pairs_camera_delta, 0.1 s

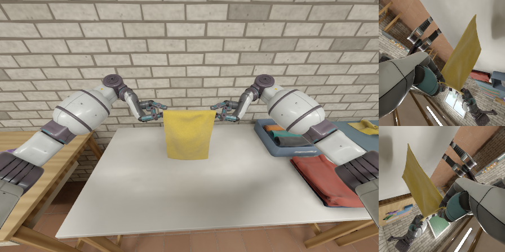R 111 -69 600, -100 -2 -5, -1 96 -27, 0, tips 20 47 153, 25 69 154, 9 55 81. L -114 -68 598, 100 -2 -5, -1 -97 26, 0, tips 18 -47 153, 25 -67 154, 9 -56 80. Base. Head 0 38. Camera 1504, 0 -79 -62

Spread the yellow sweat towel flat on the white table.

R: position x=+0 y=+2 z=+0 rotation rx=-12.0 ry=+0.0 rz=+2.5 thumb thumb_x=+3 thumb_y=+4 thumb_z=-1 index index_x=+0 index_y=-3 index_z=-1 middle middle_x=+0 middle_y=+0 middle_z=+0 | L: position x=+0 y=+1 z=+1 rotation rx=-12.5 ry=+0.0 rz=-2.5 thumb thumb_x=+4 thumb_y=-5 thumb_z=-1 index index_x=+0 index_y=+4 index_z=-1 middle middle_x=+0 middle_y=+0 middle_z=+0 | base forward=+0 left=+0 turn_left=+0.0
